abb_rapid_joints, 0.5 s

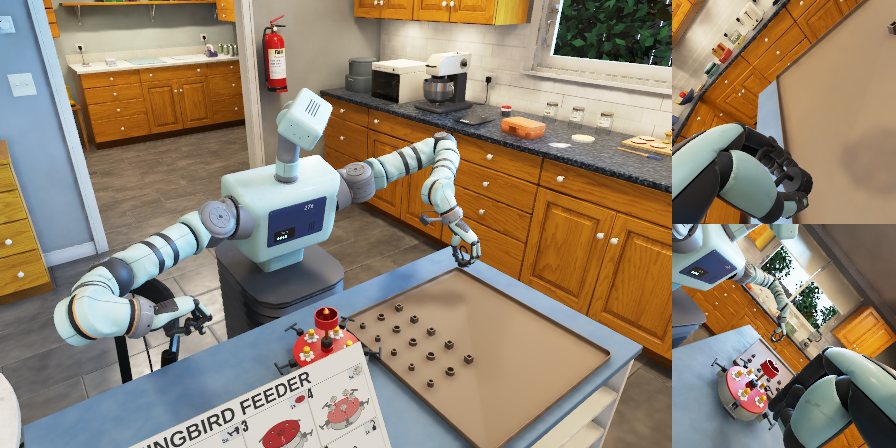R joints 58 83 -16 66 -86 134 57, 482 -407 200, -1 42 -91, -1 91 42, 0, tips 18 37 68, 14 40 105, 5 37 63. L joints 94 102 -76 135 90 -86 108, 473 326 88, 1 0 -100, -94 -35 -1, 17, tips 12 -23 104, 20 -55 105, 6 -51 105. Torso joints 156. Base. Camera 1172 -575 752, -74 50 -45, 57 82 -1
T_ROB_R: MoveAbsJ [57.9,83.0,-16.1,65.7,-86.4,134.4,56.9], vmax, fine, tool0;
T_ROB_R: g_MoveTo 0.0;
T_ROB_R: Set_thumb [17.6,37.2,67.6];
T_ROB_R: Set_index [14.4,40.4,104.7];
T_ROB_R: Set_middle [4.9,36.6,62.9];
T_ROB_L: MoveAbsJ [93.6,101.9,-75.6,134.7,89.8,-86.3,108.4], vmax, fine, tool0;
T_ROB_L: g_MoveTo 17.2;
T_ROB_L: Set_thumb [12.0,-23.1,104.3];
T_ROB_L: Set_index [20.1,-54.5,105.4];
T_ROB_L: Set_middle [5.8,-51.4,104.5];
Set_torso [155.9];
Set_base [0.0,0.0,0.0];

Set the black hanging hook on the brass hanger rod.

T_ROB_R: MoveAbsJ [57.9,83.0,-16.1,65.7,-86.4,134.4,56.8], vmax, fine, tool0;
T_ROB_R: Set_thumb [18.2,37.2,67.2];
T_ROB_R: Set_index [13.9,40.2,104.3];
T_ROB_R: Set_middle [4.9,36.6,62.8];
T_ROB_L: MoveAbsJ [114.0,85.5,-75.9,130.7,112.8,-109.5,126.2], vmax, fine, tool0;
T_ROB_L: g_MoveTo 2.2;
T_ROB_L: Set_thumb [13.5,-33.2,101.2];
T_ROB_L: Set_index [19.1,-48.6,104.0];
T_ROB_L: Set_middle [5.2,-47.6,103.3];
Set_base [0.1,0.0,0.0];
